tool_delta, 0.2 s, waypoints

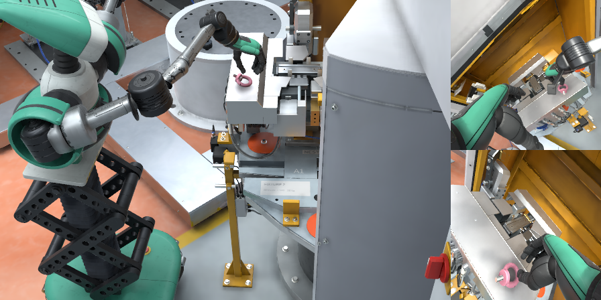R 3 1025 1558, 0 100 0, 96 0 28, 21, tips 15 29 124, 21 64 125, 4 65 125, -12 65 122, -27 67 109. L -127 829 1695, 0 100 0, -99 0 13, 96, tips 15 12 123, 21 -106 124, 4 -106 125, -13 -107 122, -28 -104 102. Camera 1402, -5 66 75, 100 7 0

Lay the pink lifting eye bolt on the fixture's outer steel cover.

R498498480500499499502t500497500i500503500m500503500r500504500l500503500 L500500500
